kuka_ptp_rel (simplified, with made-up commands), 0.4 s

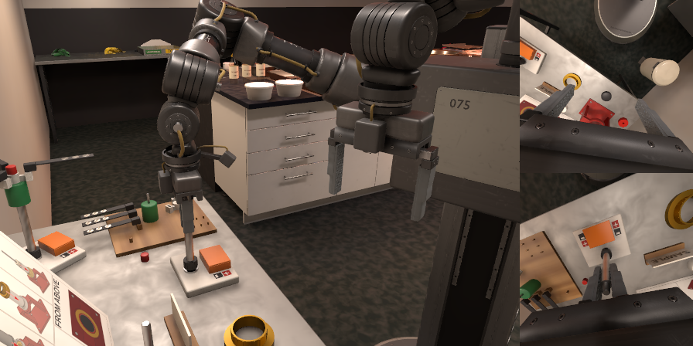R joints -52 131 44 104 -69 19 168, 498 -424 126, 0 0 -100, 49 87 0, 15. L joints 139 -12 -115 86 -55 50 -167, 452 -70 280, 0 0 -100, 0 100 0, 110. Torso joints 608. Base. Camera 927 132 522, -70 -60 -39, -65 76 0

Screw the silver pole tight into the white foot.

R: PTP_REL {A1 0.03, A2 -0.12, A3 -0.07, A4 0.01, A5 -0.01, A6 -0.01, A7 0.07}
R: GRIP(25.9)
L: PTP_REL {A1 -0.03, A2 -0.06, A3 -0.06, A4 -0.11, A5 0.01, A6 0.05, A7 -0.06}
